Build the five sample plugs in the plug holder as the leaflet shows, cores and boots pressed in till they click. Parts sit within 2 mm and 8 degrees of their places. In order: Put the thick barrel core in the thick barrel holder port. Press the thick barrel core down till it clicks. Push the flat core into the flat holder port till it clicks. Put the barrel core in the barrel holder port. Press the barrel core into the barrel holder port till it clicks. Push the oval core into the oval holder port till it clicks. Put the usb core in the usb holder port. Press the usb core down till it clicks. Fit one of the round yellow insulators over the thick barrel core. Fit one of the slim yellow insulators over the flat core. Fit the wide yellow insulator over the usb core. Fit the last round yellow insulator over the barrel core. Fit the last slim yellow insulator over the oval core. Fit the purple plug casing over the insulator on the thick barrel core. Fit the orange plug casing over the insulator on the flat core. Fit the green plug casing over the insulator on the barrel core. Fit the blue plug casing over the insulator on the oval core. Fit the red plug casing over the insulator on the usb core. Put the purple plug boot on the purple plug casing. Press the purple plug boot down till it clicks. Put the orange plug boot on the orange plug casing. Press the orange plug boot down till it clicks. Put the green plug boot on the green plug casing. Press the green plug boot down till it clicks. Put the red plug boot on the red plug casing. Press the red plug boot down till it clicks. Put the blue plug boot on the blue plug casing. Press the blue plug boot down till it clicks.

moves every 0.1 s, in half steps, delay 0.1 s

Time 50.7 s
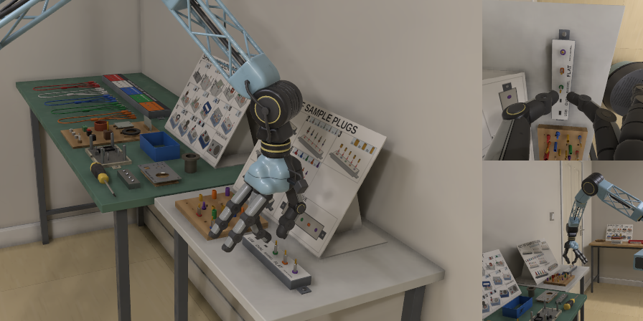C520 R525641539505600502412505453013t500481676i530623658m500518678r470624658e438499570

R484500490506500492500i500501499
R488502494504500494500
R492504496
R496508500500500498500
R500512502
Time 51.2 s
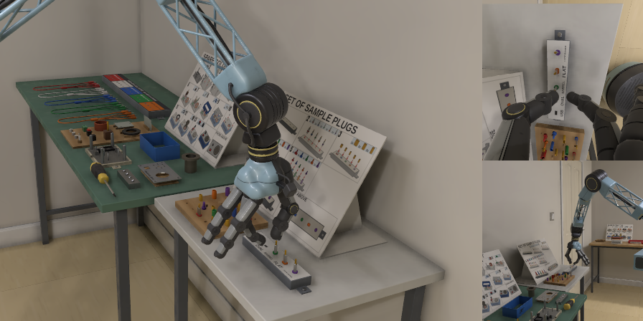C520 R522642537511599506412512454014t500481676i530624657m500518678r470625657e436494565

R500514502
R500518500
R498522500t500498501
R498522500
Rt500496502
